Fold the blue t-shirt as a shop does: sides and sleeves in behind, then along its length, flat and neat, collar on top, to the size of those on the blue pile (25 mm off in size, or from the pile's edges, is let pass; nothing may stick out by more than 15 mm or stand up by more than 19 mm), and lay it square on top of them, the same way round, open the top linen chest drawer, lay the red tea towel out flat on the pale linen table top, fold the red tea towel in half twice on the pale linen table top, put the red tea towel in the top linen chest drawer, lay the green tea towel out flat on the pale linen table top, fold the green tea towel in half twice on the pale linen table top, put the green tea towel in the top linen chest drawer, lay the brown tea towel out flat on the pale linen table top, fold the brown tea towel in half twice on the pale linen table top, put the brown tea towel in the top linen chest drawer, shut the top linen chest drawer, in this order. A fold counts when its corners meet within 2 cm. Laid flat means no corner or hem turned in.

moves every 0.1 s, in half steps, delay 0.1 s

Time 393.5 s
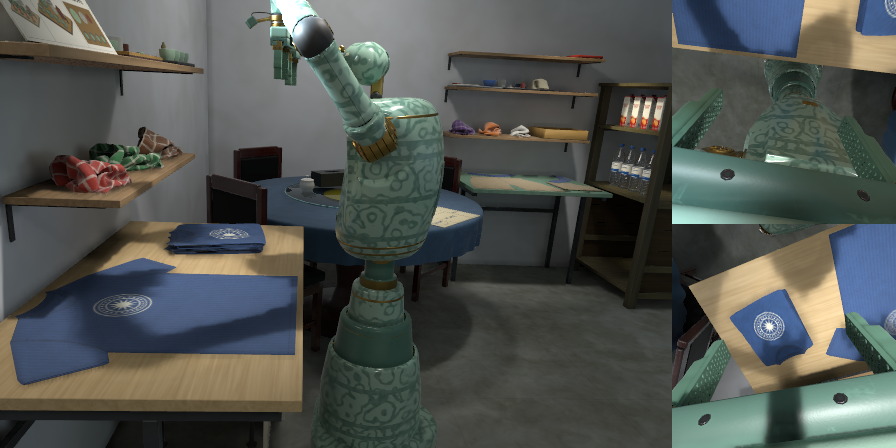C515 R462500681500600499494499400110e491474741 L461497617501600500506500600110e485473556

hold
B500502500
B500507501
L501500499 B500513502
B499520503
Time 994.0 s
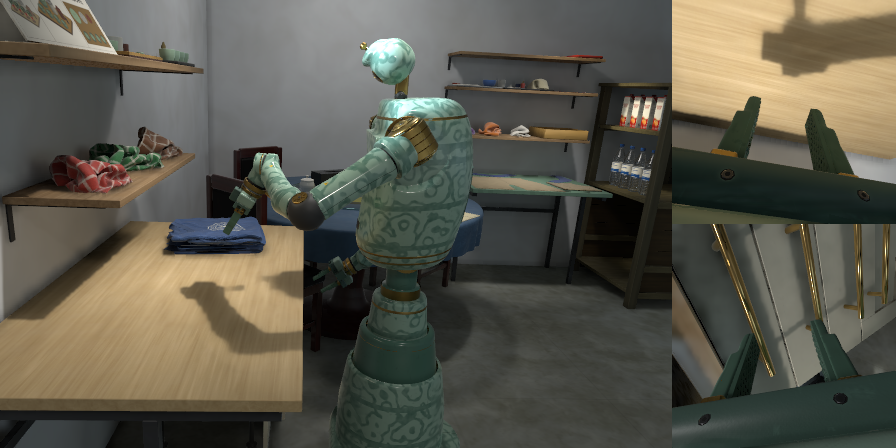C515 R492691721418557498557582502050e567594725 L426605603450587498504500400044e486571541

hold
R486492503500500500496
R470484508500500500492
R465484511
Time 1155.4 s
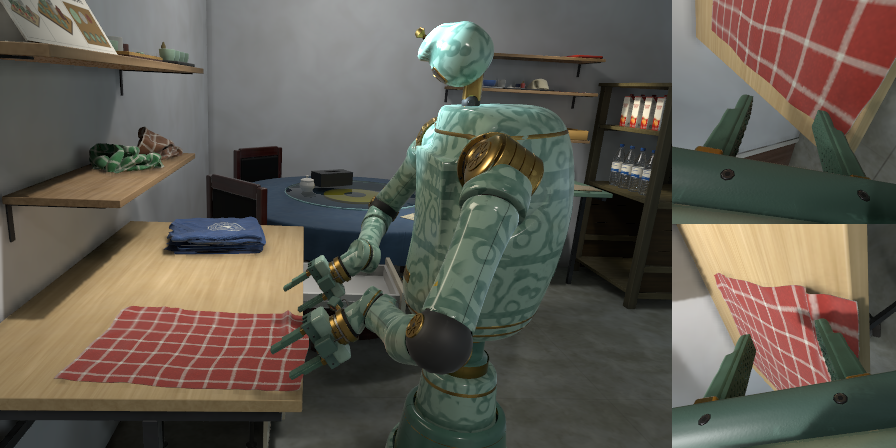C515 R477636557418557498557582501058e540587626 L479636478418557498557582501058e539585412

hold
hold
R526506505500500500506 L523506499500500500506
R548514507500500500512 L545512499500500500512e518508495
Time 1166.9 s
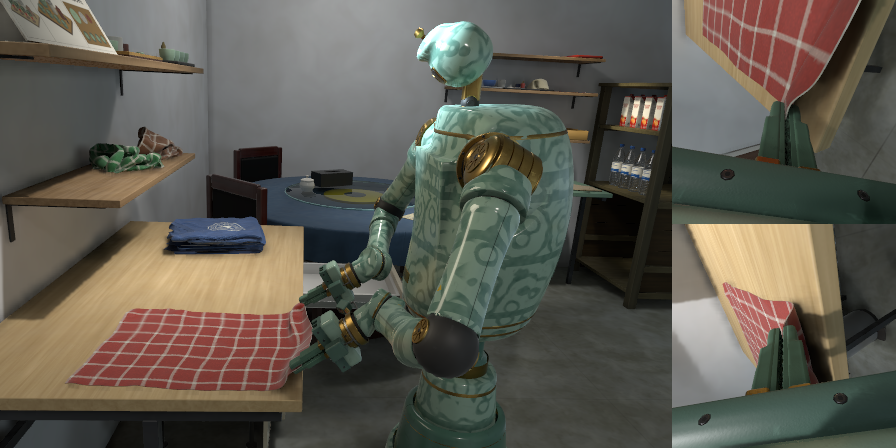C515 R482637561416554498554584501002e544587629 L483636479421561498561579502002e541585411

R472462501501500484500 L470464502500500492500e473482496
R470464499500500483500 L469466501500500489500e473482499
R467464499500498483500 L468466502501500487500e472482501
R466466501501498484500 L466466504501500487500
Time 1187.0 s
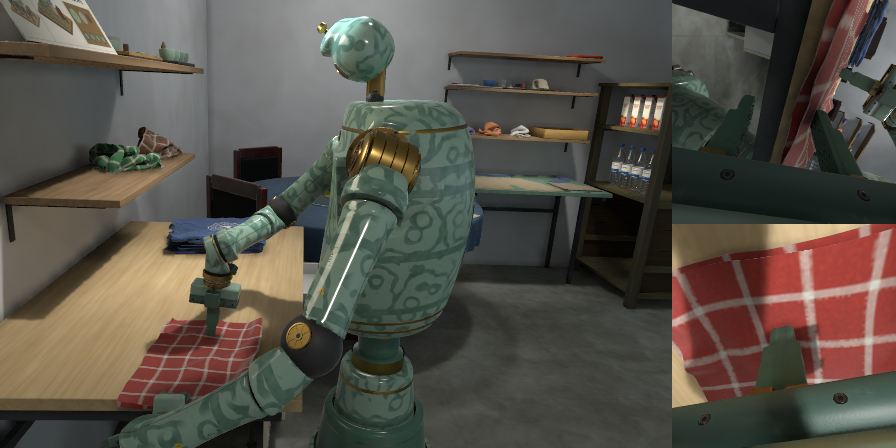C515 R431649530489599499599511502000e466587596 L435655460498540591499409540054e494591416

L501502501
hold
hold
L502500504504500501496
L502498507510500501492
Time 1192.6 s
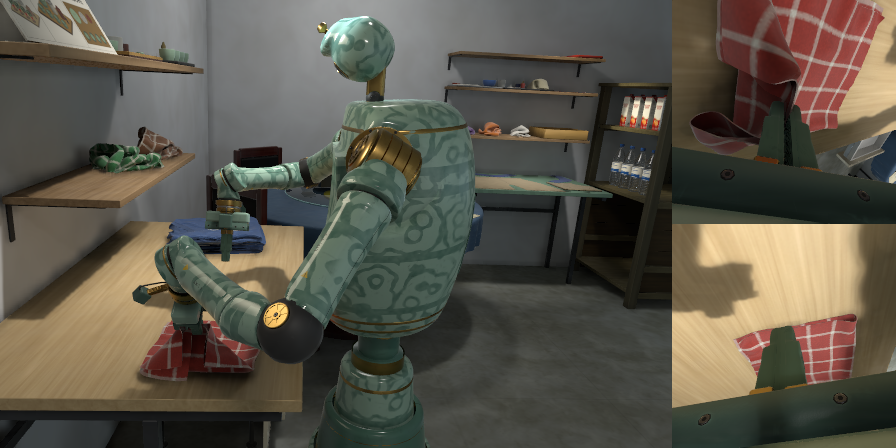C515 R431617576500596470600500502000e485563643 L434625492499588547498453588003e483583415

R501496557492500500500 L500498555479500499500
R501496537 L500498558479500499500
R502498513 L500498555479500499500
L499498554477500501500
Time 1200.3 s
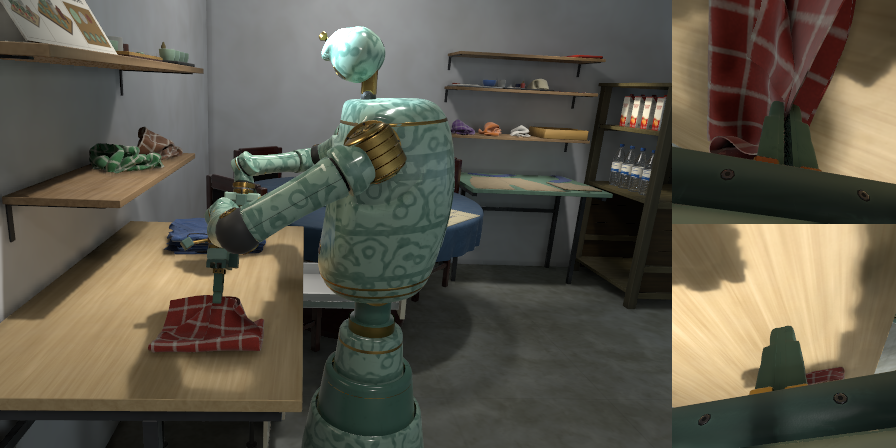C515 R431616630500594466600501502000e489560691 L433634540501590456498544590003e453570498

L502508510475500501500
L502510510475500501500e492484564
L502510507475500501500e495480567
L499510504476500499500e499482562
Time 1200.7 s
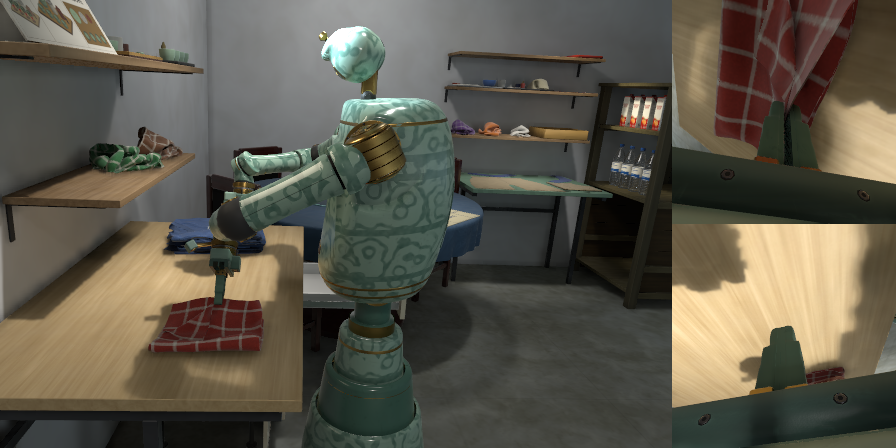C515 R431616630500594466600500502000e489560691 L433636542501580440498560580003e451567512

L500506503486500500500e501490540
L501502501
hold
hold
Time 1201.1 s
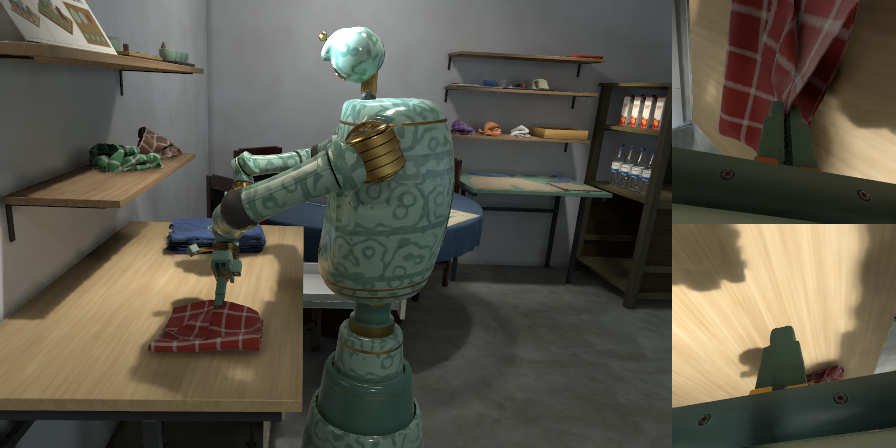C515 R431616630500594466600501502000e489560691 L433637543501574433498567574003e451566517

hold
hold
L501506499506500500500
L500514497508500500500
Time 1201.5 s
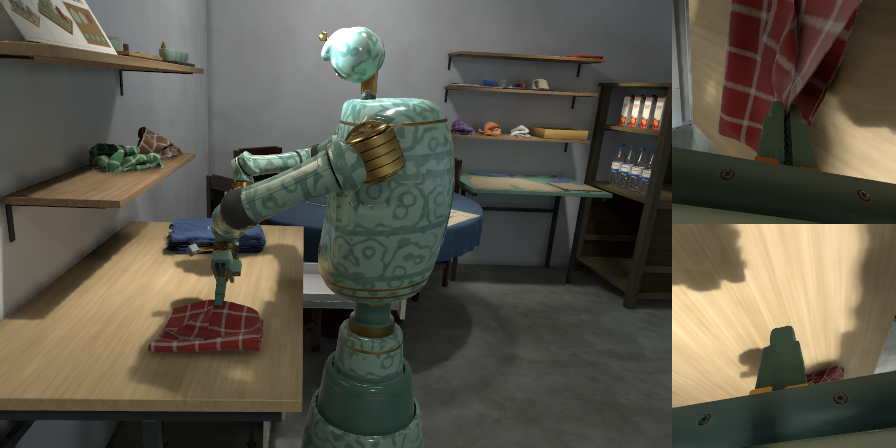C515 R431616630500594466600501502000e489560691 L433637543501575434498566575003e451566516

L501516496511500500500
L501516496513500501500
L500516497513500501500
L501518496511500500500
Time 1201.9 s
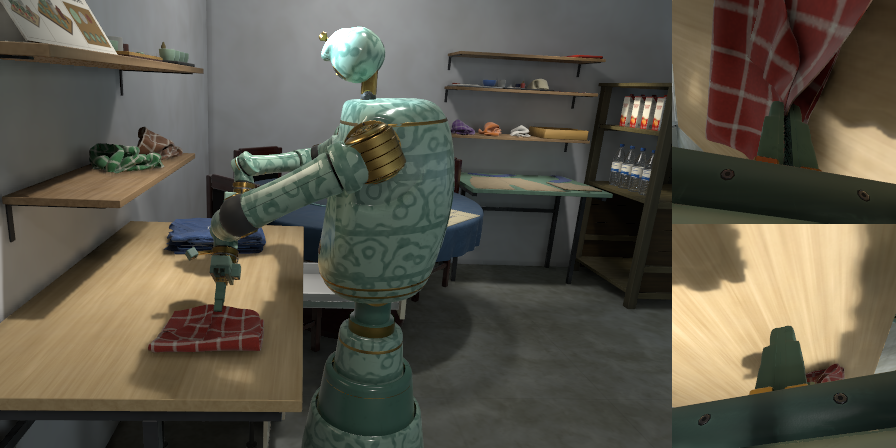C515 R431616630500594466600501502000e489560691 L433641542501581441498559581003e452569511

L500516497511500500500
L500514497511500500505
L501508499510500501500
L503502500506500500507
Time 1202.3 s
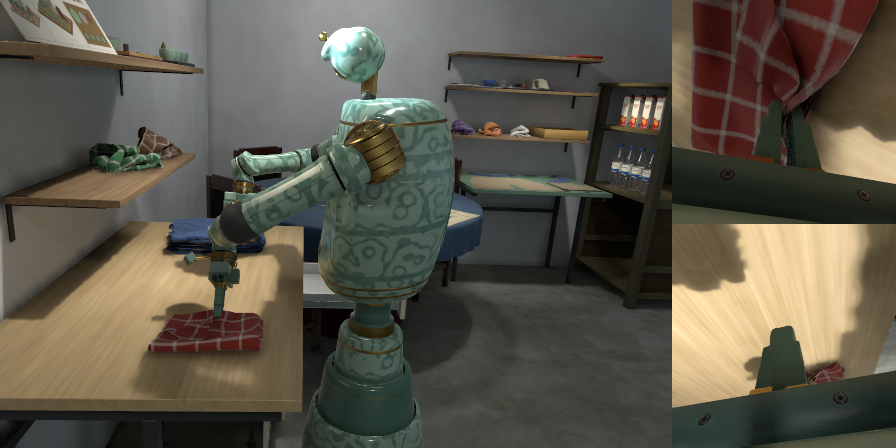C515 R431616630500594466600501502000e489560691 L433644541501585447498553585007e453571506

L500498503506500500500
L500498503506500500507
L502496504506500500500
L502496507506500500508
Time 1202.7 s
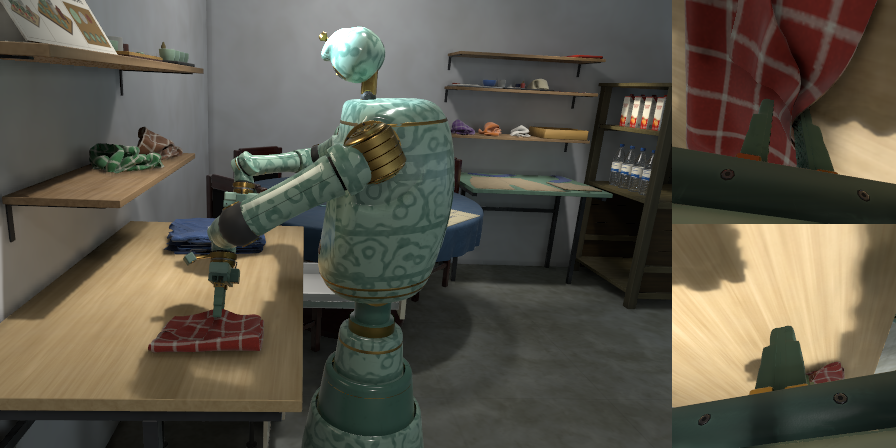C515 R431616630500594466600501502000e489560691 L433644542501587451498549587021e453571505

L499494510506500500500
L500494511506500500507
L502494510507500501500
L500494508
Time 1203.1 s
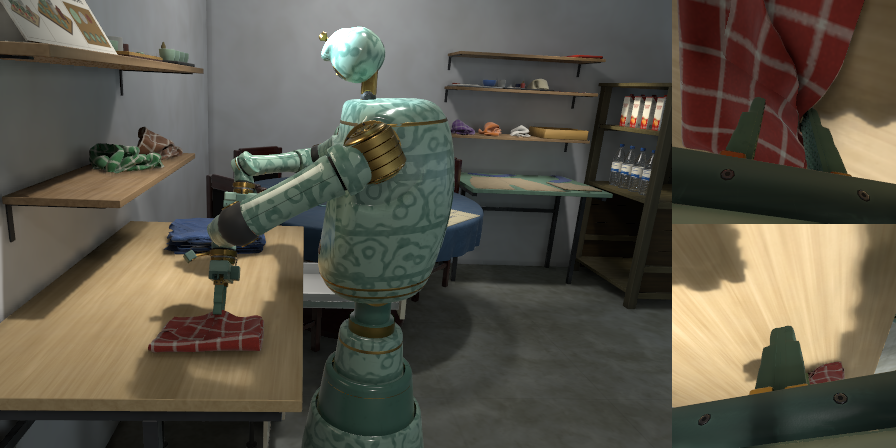C515 R431616630500594466600501502000e489560691 L433643544501589455498545589036e453571504

L500496506503500500500
hold
hold
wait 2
L504472501510510498500
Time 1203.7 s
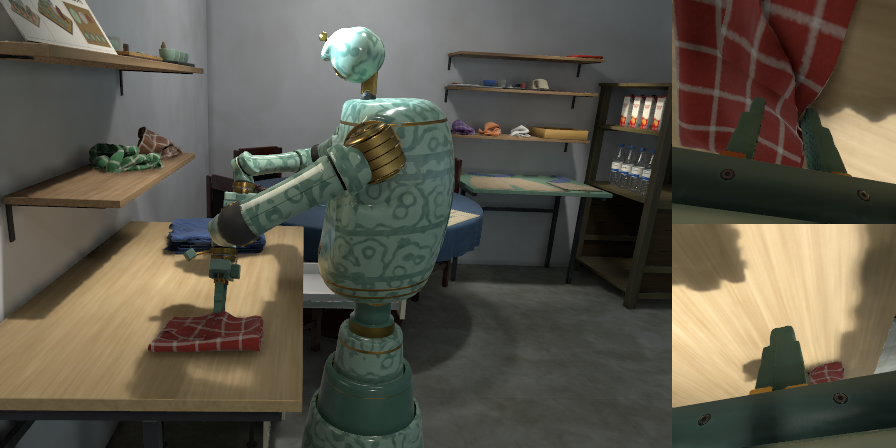C515 R431616630500594466600501502000e489560691 L433642545501590456498544590036e453571504

L509446503521518495500
L508436500525520494500e494480439
L507444498522520491500
L504452496517526491500
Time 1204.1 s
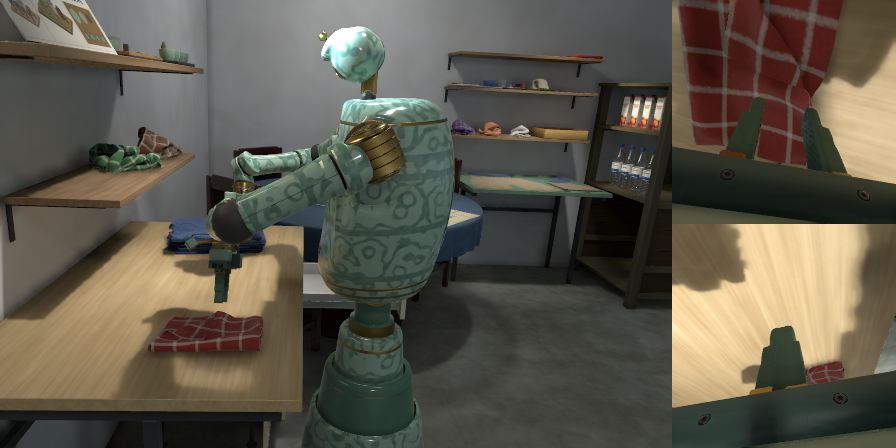C515 R431616630500594466600501502000e489560691 L434632546500595469510531595036e451567492

L501458493511530494500
L501462490510532496500
L501464487507534496500
L500466486507534496500
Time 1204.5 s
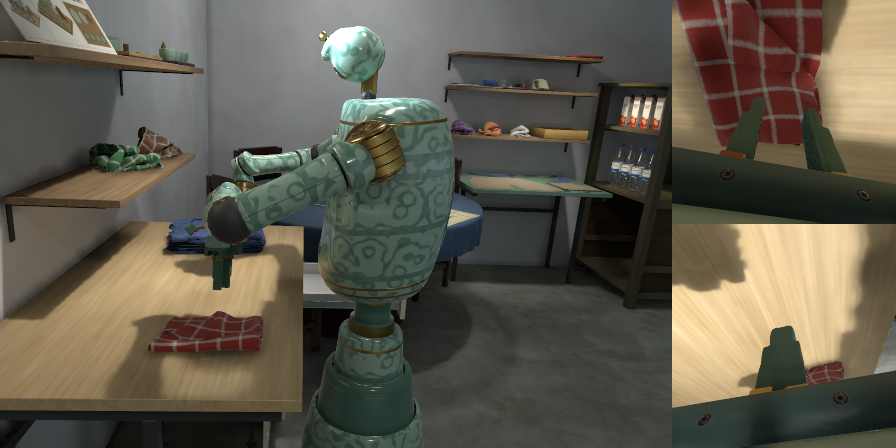C515 R431616630500594466600500502000e489560691 L434623544498598478532521592036e451564485

L500468483506534494500
L499470480506534494500e509498467
L499470477507534496500
L499472475507534496500
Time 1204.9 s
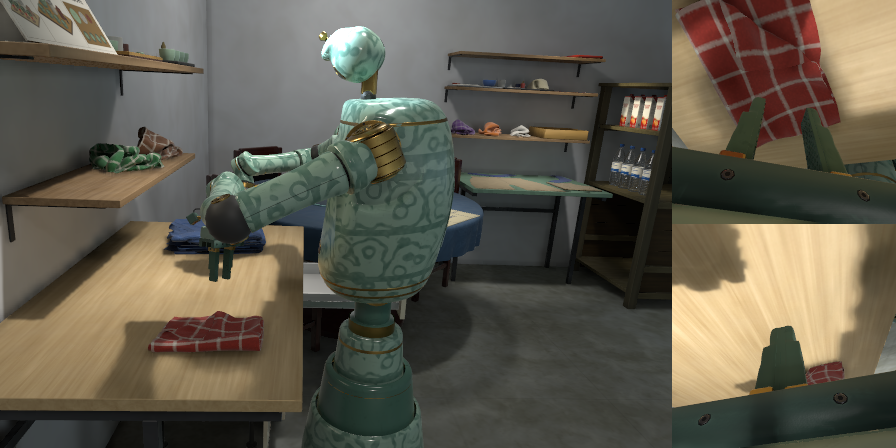C515 R431616630500594466600500502000e489560691 L434617540497599484555515582036e453563478

L499474472507534496503
L499478469507534496500
L499480466507536496500
L498482465507534496500
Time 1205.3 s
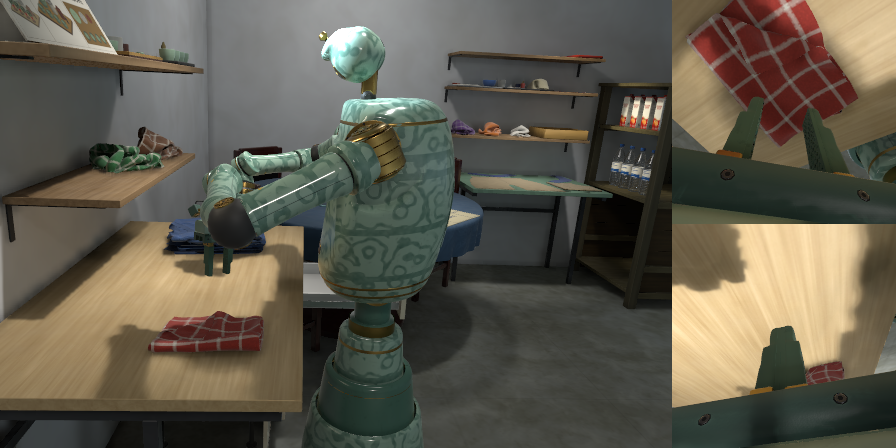C515 R431616630500594466600501502000e489560691 L434611534496599490575509566039e457562469

L499482463507534496500
L498486462506534494500e526508464
L498490459506534494500
L497492456507534496500
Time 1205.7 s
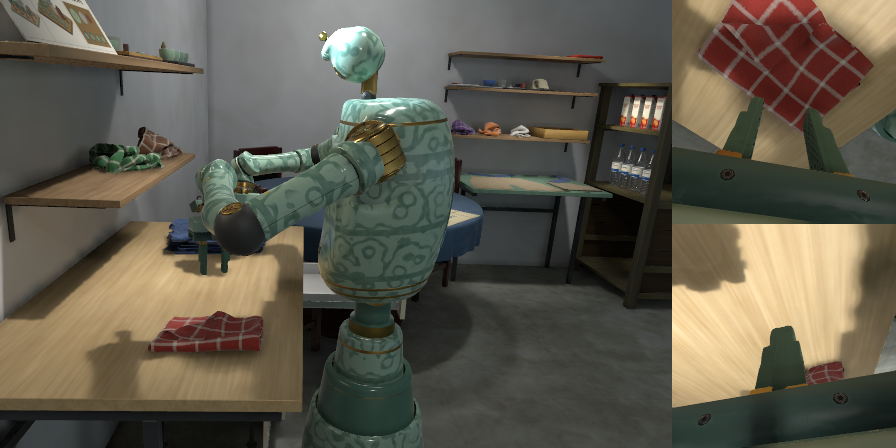C515 R431616630500594466600501502000e489560691 L433608526498600496589503545039e462563461

L496494458506532497500
L496498472504520498500
hold
hold
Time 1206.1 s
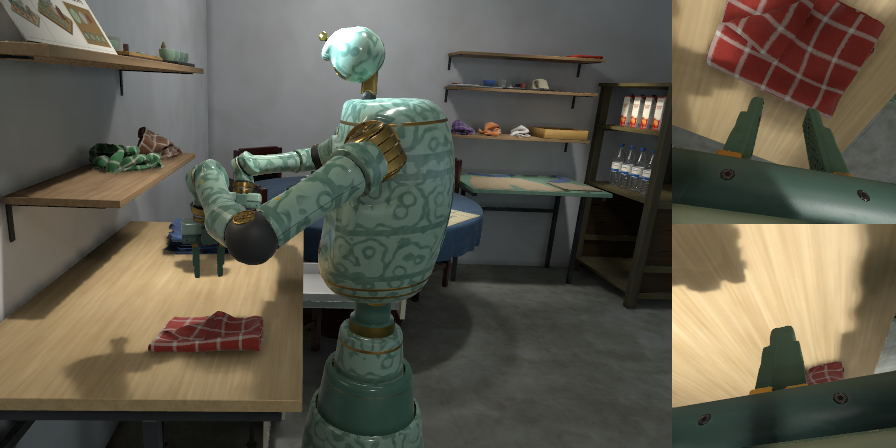C515 R431616630500594466600501502000e489560691 L433607519500600501596500528039e467564456

hold
hold
R499500455500496500500 L514510491507492504493
R499502411500492500500 L529520484514484508485
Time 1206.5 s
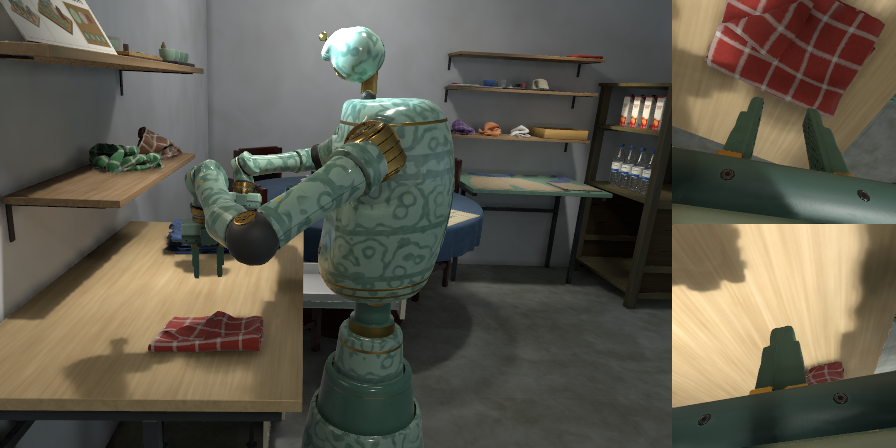C515 R431616629500594466600501502000e488561690 L433607519500600501596500529038e468564455

R499504391500490500500 L533528479519482509500
R499504394500490500500 L532528484520482508492
R496506402500490500500 L529530489520482508500
R496506402500490500500 L528530491519480509493
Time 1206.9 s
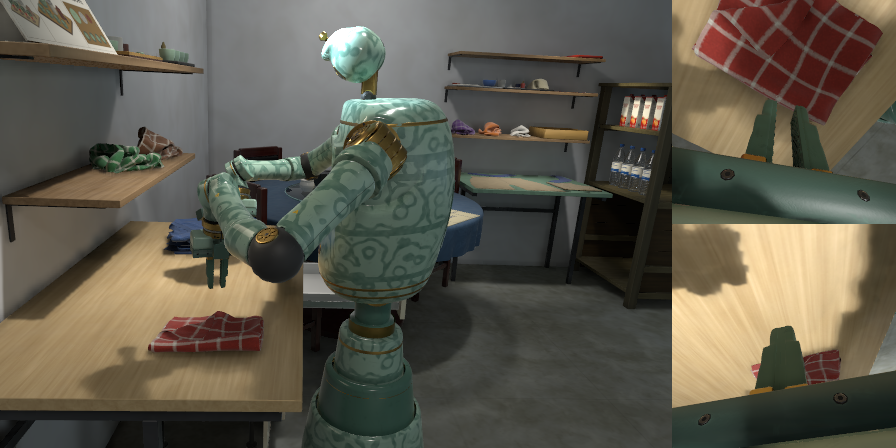C515 R430617607503594466600500509000e475569678 L439613515492599514591501541016e483569446

R496506405500492500500 L525532491519480509500
R496506408500492500500 L522532494519482509492
R495508415499490501500 L521534498519482509500
R495508418497490500500 L520534502519482509500
